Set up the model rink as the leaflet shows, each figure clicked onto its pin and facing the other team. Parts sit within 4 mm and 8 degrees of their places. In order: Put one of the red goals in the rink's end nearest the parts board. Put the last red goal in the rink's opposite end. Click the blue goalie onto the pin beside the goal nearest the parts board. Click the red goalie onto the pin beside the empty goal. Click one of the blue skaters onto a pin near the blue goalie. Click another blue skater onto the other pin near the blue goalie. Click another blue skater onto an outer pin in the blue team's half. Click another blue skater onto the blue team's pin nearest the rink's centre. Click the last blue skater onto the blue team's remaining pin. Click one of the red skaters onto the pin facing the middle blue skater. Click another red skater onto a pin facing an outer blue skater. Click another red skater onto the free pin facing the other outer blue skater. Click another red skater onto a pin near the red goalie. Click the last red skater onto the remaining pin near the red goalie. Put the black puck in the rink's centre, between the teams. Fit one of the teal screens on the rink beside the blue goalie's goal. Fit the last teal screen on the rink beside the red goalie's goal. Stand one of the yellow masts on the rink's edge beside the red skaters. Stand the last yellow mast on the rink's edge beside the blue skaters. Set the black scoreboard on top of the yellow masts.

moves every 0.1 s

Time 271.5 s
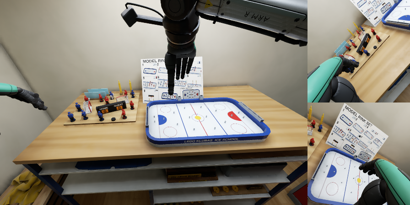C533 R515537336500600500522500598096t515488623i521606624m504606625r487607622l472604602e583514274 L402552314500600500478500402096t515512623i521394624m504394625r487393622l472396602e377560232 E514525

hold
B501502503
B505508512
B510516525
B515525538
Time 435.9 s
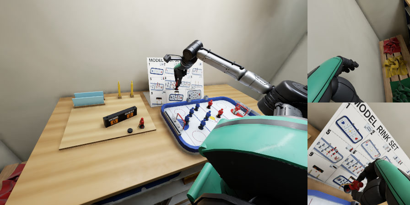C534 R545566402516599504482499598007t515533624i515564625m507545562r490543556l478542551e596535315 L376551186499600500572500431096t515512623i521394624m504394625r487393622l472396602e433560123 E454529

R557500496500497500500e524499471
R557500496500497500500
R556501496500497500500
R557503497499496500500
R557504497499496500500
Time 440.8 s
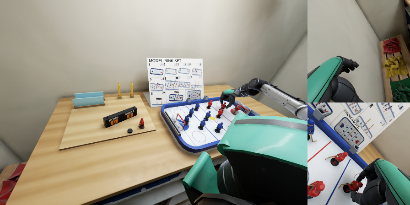C534 R620591398515598510466496594014t515528624i515568625m507545563r490543556l478542551e612543288 L376551186499600500572500431096t515512623i521394624m504394625r487393622l472396602e433560123 E454529

R480474493i500503500r500498506l501498505
R467474488499500501500m500500506r500499504l501499503
R455484483499500502500m499500506r500498506l501499506
R448493481499501502500r500499505l500499504
R445499481499501502500m500500502l500499504
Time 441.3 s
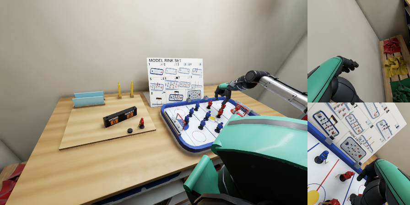C534 R603582391513599509467496594020t515523624i515572625m506544572r490540564l479539558e614539281 L376551186499600500572500431096t515512623i521394624m504394625r487393622l472396602e433560123 E454529

R445500481498500502500m500500502e502497491
R445500481498500503500r500500501
R445500480498500503500
R445500480499500503500
R444500480499500502500e499498505
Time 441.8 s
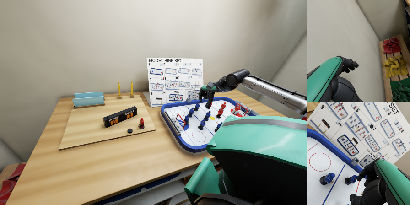C534 R575582381510599507467497594020t515523624i515572625m506543574r490540566l478539559e614536278 L376552187499600500572500431096t515512623i521394624m504394625r487393622l472396602e433560123 E454529

R444501480499500502500e498500509
R445501480498501503500e497500513
R446501481e496499517
R445500481499500502500e494500522
R445500480499500502500e492500526
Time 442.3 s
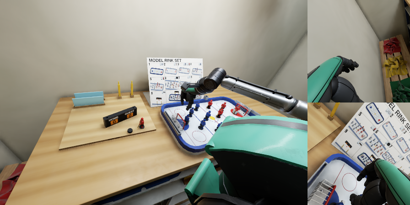C534 R547582370507600505468498595020t515523624i515572625m506543574r490540566l478539559e613536285 L376551186499600500572500431096t515512623i521394624m504394625r487393622l472396602e433560123 E454529

R445501480498500503500e490500530
R445502480e486500535
R445503480499501502500e483500538
R445504480499501502500e478502541
R445504481499500503500e473503542
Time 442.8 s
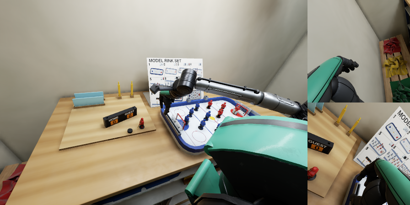C534 R518584359503600503469499595020t515523624i515572625m506543574r490540566l478539559e605536303 L376552186499600500572500431096t515512623i521394624m504394625r487393622l472396602e433560123 E454529

R449505482499500503500
R455507483499500502500
R466509487
R477509492499500501500
R489507496
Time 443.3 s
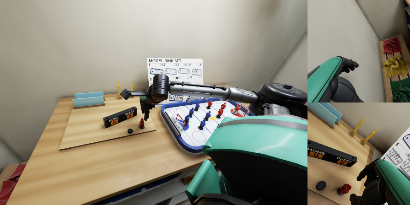C534 R498588352500600501469499595020t515523624i515572625m506543574r490540566l478539559e591538319 L376552187499600500572500431096t515512623i521394624m504394625r487393622l472396602e433560123 E454529

hold
hold
hold
R500509500
R500518500500501500500
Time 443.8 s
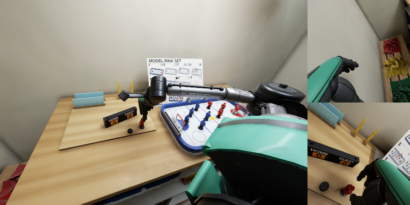C534 R497589352500600501469499595020t515523624i515572625m506543574r490540566l478539559e591538320 L376552187499600500572500431096t515512623i521394624m504394625r487393622l472396602e433560123 E454529

R500520499
R501515500
R501508500
hold
hold
R500500500t500502500i500497500
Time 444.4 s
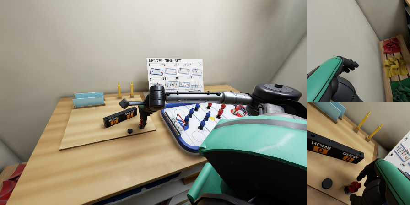C534 R497596352500600501470499595020t515523624i515572625m506543574r490540566l478539559e590539320 L376552187499600500572500431096t515512623i521394624m504394625r487393622l472396602e433560123 E454529

R499501500t500504500i500495500
R499501500501499500500i500495500
Rt500504500i500495500
Rt500503500i500495500
Rt500503500i500495500
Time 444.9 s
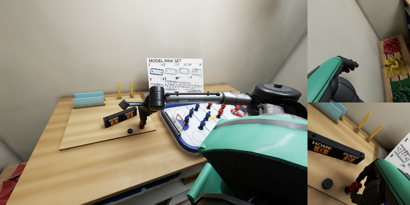C534 R497596352500600501469499595012t515528624i515565626m506544574r490540566l478539559e590539321 L376552187499600500572500431096t515512623i521394624m504394625r487393622l472396602e433560123 E454529

Rt500503500i500494500
Rt500501500i500496500
R500498500t501505499i501494498m500500499
R501496500t501511497i502489496m500500497r500500497l501501498
R502489501t501516495i502485494
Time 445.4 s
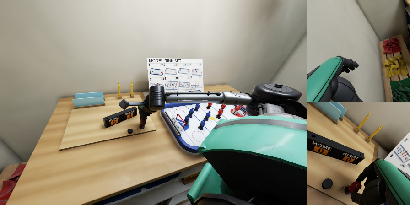C534 R497596352500600501469499595009t515529624i516561625m506544573r490540565l479539559e590539320 L376552187499600500572500431096t515512623i521394624m504394625r487393622l472396602e433560123 E454529

R505480502i502486495m500500497r500500497l501501497
R514470507t501516495i502486495m500500497r500500497
R525464512m500500497l500500498
R537466517m500500497r500500497l500500498
R545471520e529500465
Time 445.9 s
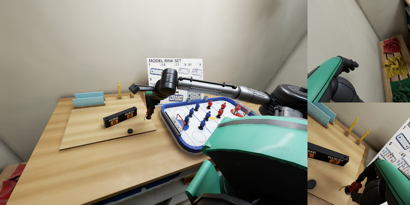C534 R506582356500600502469498595008t515530624i515561625m506544569r490540561l479540555e598536312 L376552187499600500572500431096t515512623i521394624m504394625r487393622l472396602e433560123 E454529

R551477521m500500497r500501497l500501498e528502461
R554483521e524504461
R555487520m500500497r500501498l500501498e522504461
R557491519e517505464
R558493517500499500500m500501497r499501498l500501498
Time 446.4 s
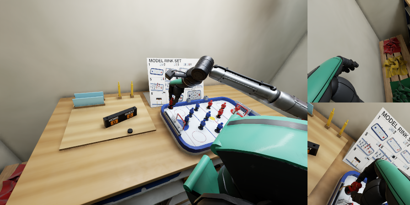C534 R533573367499600502469498595008t515530624i515561625m506544565r490541558l478541552e610538293 L376552187499600500572500431096t515512623i521394624m504394625r487393622l472396602e433560123 E454529

R558495515
R558496514
R558498513e506505475
R559499511e504507479
R560500510e503506482
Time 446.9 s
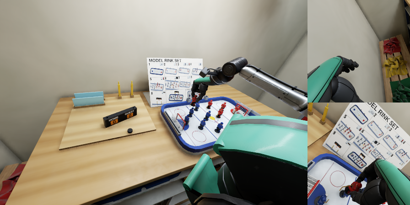C534 R563571374499600502468498595008t515530624i515561625m506545563r490542556l478542551e614540279 L376552186500600500572500431096t515512623i521394624m504394625r487393622l472396602e433560123 E454529

R560499508500499499500e502506487
R560500506
R559500504
R560501503
R560502501
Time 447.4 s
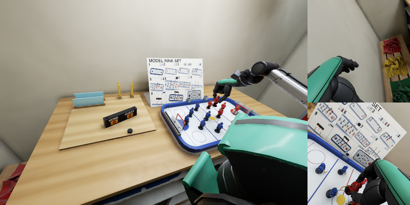C534 R594572377499600502467498594008t515530624i515561625m506545563r490542556l478542551e615543273 L376552187499600500572500431096t515512623i521394624m504394625r487393622l472396602e433560123 E454529

R559504500
R558509498500499500500e499509503
R556515497
R548523497
R538528497
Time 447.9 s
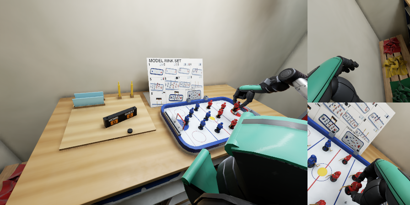C534 R622578377499600502466498594008t515530624i515561625m506545563r490542556l478542551e615547274 L376552187499600500572500431096t515512623i521394624m504394625r487393622l472396602e433560123 E454529

R524528497
R512524498
R503514499
R500505500
hold
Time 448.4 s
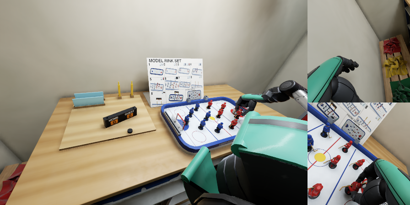C534 R629588376499600502466498594008t515530624i515561625m506545563r490542556l478542551e614550275 L376552187499600500572500431096t515512623i521394624m504394625r487393622l472396602e433560123 E454529

hold
R500501501
R499503501
R499505500
R500506500
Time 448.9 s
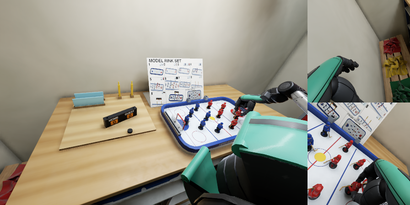C534 R629589376499600502466498594008t515530624i515561625m506545563r490542556l478542551e614550275 L376552187499600500572500431096t515512623i521394624m504394625r487393622l472396602e433560123 E454529

R500507500
R500507500
R500505500
hold
hold
hold
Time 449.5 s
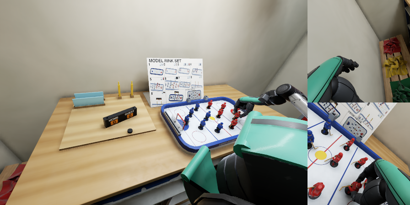C534 R629592376499600502466498594008t515530624i515561625m506545563r490542556l478542551e614551275 L376552187499600500572500431096t515512623i521394624m504394625r487393622l472396602e433560123 E454529

R500502500
R500506500
R500510500
R500511500
R500509499
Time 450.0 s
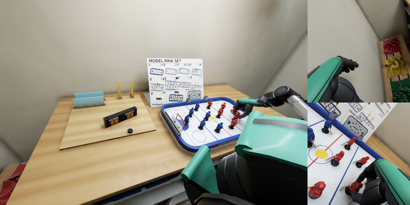C534 R629594377499600503466497594008t515530624i515561625m506545563r490542556l478542551e614552275 L376552187500600500572500431096t515512623i521394624m504394625r487393622l472396602e433560124 E454529

hold
R501503501
R501498500
R500497500
hold
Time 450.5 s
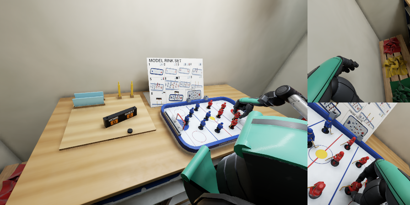C534 R629593376499600502467498594008t515530624i515561625m506545563r490542556l478542551e614551274 L376552186499600500572500431096t515512623i521394624m504394625r487393622l472396602e433560123 E454529

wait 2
R500499500t501508498i501493498
R500500500t500499500i500499500
Ri500501500
Rt500499500i500502500
Rt500498500i500502500
R500498500t500497500i500502500
R500488500t500493500i500507500m500499504r500500503l501498502
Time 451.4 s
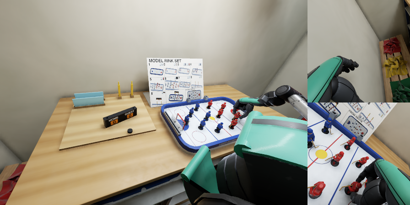C534 R629593376499600502466498594014t515526624i515565625m506545563r490542556l478542551e614551274 L376552187499600500572500431096t515512623i521394624m504394625r487393622l472396602e433560123 E454529

R498477500t500495500i500507500r500499504l500499503
R490471501500498500500i500506500m500499508r500498508l501498505
R479471501500496500500m500499507l500499504
R462481502500494500500m500500506
R448492501500493500500m500500504r500500502l500500502
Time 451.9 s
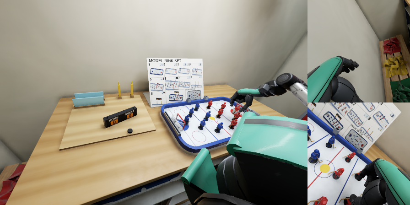C534 R618581377499600502461498592021t515522624i515572625m506543573r490540564l478540557e615547274 L376552187499600500572500431096t515512623i521394624m504394625r487393622l472396602e433560123 E454529

R440498500500492500500r500500502
R440499498500491500500l501500502
R440500497500491501500e499503503
R440500496499491501500 Le500500500
R440500495499490501500
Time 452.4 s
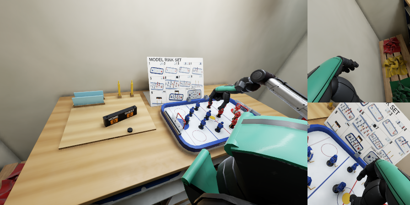C534 R587580375500600501447499585021t515521624i515572625m506543574r490540566l479540559e615547273 L376551186499600500572500431096t515512623i521394624m504394625r487393622l472396602e433560123 E454529

R440498494500490501500e500498507
R440501492500491500500e498501512
R440499491500491500500
R441501490500491500500
R441499489500491501500
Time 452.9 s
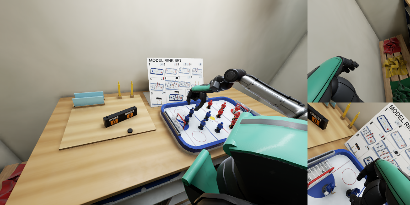C534 R557580370500600502434499575021t515521624i515572625m506543574r490540566l479540559e614545279 L376551186499600500572500431096t515512623i521394624m504394625r487393622l472396602e433560123 E454529

R441501487500491501500e495497521
R442501485500490501500e494497523
R442501484500490501500e492497526
R442501484500491500500e492495527
R442504482500491500500e489495530
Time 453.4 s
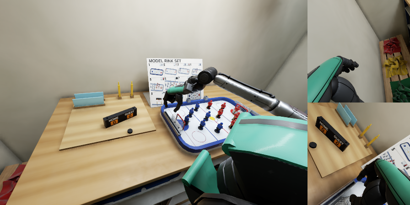C534 R527581362500600501422499563021t515522624i515572625m506543574r490540566l479540559e611543291 L376552187499600500572500431096t515512623i521394624m504394625r487393622l472396602e433560123 E454529

R443505481500491500500e486495532
R443505479500491501500e482494534
R445508478500491501500
R446511477500491500500
R447514477500491500500
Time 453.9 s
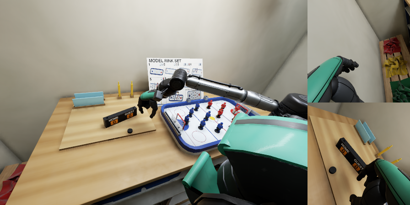C534 R498585351500600501413500550021t515522624i515572625m506543574r490540566l479540559e601540309 L376552187499600500572500431096t515512623i521394624m504394625r487393622l472396602e433560123 E454529

R452518478500492501500
R461522481500494501500
R474523487500496501500
R486520493500498500500
R495513497500499500500
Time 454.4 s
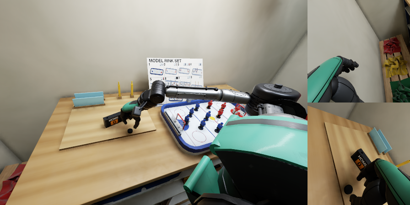C534 R484596344500600500410500543021t515522624i515572625m506543574r490540566l479540559e590539321 L376552187499600500572500431096t515512623i521394624m504394625r487393622l472396602e433560123 E454529

hold
hold
R501499500
R501501500
R501508500
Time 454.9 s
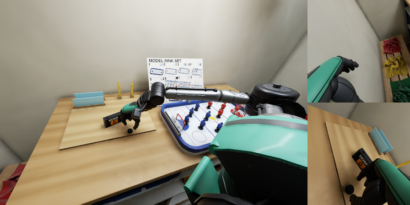C534 R484597344499600501409499542021t515522624i515572625m506543574r490540566l479540559e590539321 L376552187499600500572500431096t515512623i521394624m504394625r487393622l472396602e433560123 E454529

R501517500
R500518500
R500515499
R500507500
hold
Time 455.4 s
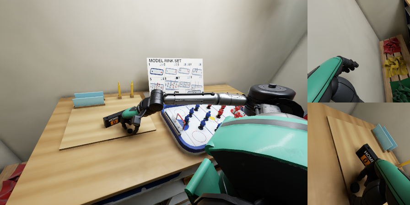C534 R484603343499600501409499542021t515522624i515572625m506543574r490540566l479540559e589540322 L376552187499600500572500431096t515512623i521394624m504394625r487393622l472396602e433560123 E454529

hold
Rt501504500i500496500
hold
Ri499495500
Rt500503501i500494500
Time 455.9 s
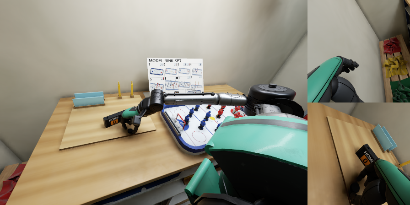C534 R483603344499600501409499542017t515525624i515571626m506543574r490540566l479540559e589540322 L376552187499600500572500431096t515512623i521394624m504394625r487393622l472396602e433560123 E454529

Ri500494500
Rt500503500i501493499
Rt500505500i501492500
R501502500t499505500i500493500
Ri500494500
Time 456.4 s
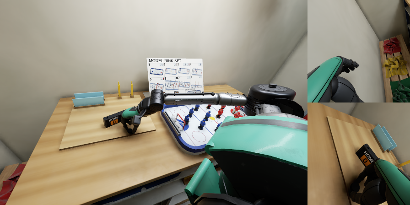C534 R483603344499600501409499542010t515529625i515564626m506543574r490540566l479540559e589540322 L376552187499600500572500431096t515512623i521394624m504394625r487393622l472396602e433560124 E454529

Rt500503499i500495498
Rt501508498i502490497m500500498r500501498l500500499
Rt501514496i502486495m500500497r500500497l500500497
Rt501515495i502485495
Rt501516495i502485495m500500497r500500497
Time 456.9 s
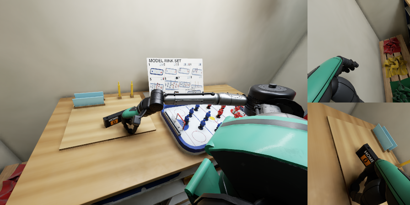C534 R484603343499600501409499542009t515529624i515562625m507544572r490540563l478540556e589540322 L376552187499600500572500431096t515512623i521394624m504394625r487393622l472396602e433560123 E454529

R500501501m500500497r500500497l501501498
R500499501t501515496m500500497l501501498
R501494501m500500497r500500497l501501498
R502486501
R508476502t501516496m500500497r500501497l500500498
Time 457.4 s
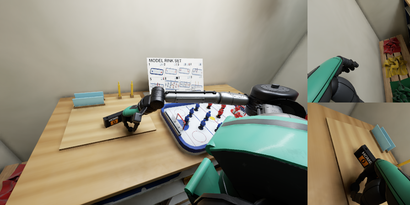C534 R484600344499600501410499543009t515529624i515562625m507544567r490540560l479541554e590539321 L376552186499600500572500431096t515512623i521394624m504394625r487393622l472396602e433560123 E454529

R518468505500501500500
R530465509500502500500m500500497r500501498l500500498e524501477
R540469511500503500500e528505470
R546475513500503500500
R550481515500503500500t501515495m500501498r500501499l500501499
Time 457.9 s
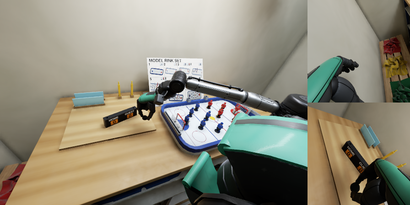C534 R502585349499600501411498546009t515529625i515562625m507544564r490541557l478541552e602540308 L376551186499600500572500431096t515512623i521394624m504394625r487393622l472396602e433560123 E454529

R553487515499503500500
R553490515499504500500e520508463
R553493516500504499500r500501499e515510466
R554495516500504499500
R555499515499503499500
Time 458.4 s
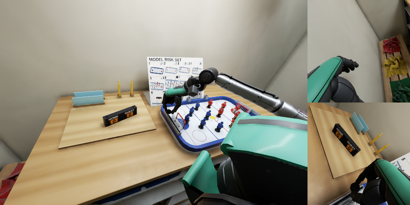C534 R530580357499600501414499552009t515529624i515562625m507545563r490542556l478542551e611543289 L376551186500600500572500431096t515512623i521394624m504394625r487393622l472396602e433559123 E454529

R553495516500503500500
R554499516500504500500e505505480
R554500515500504499500e503509484
R554500515500504499500
R554501515500503499500
